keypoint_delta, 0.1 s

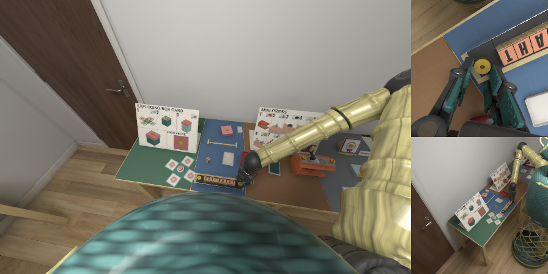R 211 768 292, 0 100 0, -59 0 81, 28. Base. Camera 819, 0 78 62, 100 0 0

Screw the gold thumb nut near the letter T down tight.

R501499499491500507510500493
